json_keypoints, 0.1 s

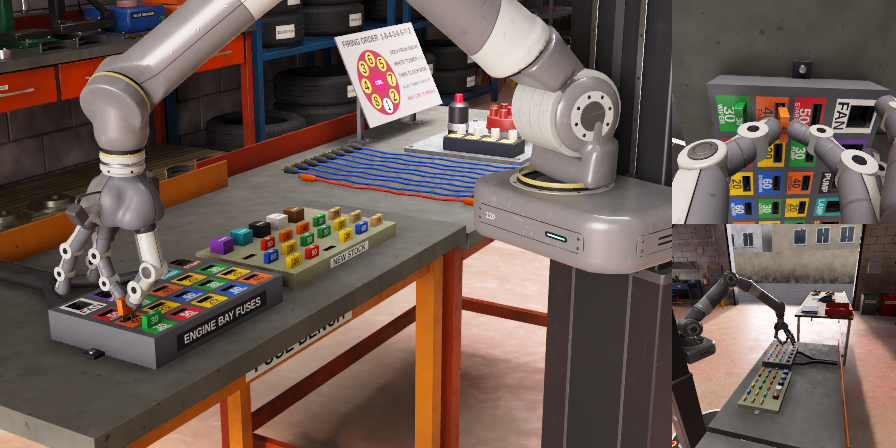R 615 -290 60, 2 -6 -100, 37 -93 6, 4, tips 0 -14 176, 30 95 176, 0 13 178, -30 95 176. Base. Camera 1146 989 563, -55 -78 -29, -82 58 -2
{"arm": {"points": [611.8, -282.9, 179.4, 610.3, -278.6, 58.9, 619.1, -300.5, 60.3], "thumb": [0.0, -14.4, 175.5], "index": [30.3, 94.7, 176.0], "middle": [0.0, 12.5, 177.6], "ring": [-30.3, 94.9, 176.2]}, "base": [0.0, 0.0, 0.000]}

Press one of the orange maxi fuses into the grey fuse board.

{"arm": {"points": [611.4, -281.9, 177.3, 610.7, -279.3, 56.9, 618.1, -297.8, 58.1], "thumb": [0.0, 6.1, 166.0], "index": [30.3, 98.2, 174.5], "middle": [0.0, -17.5, 161.6], "ring": [-30.3, 98.4, 174.7]}}
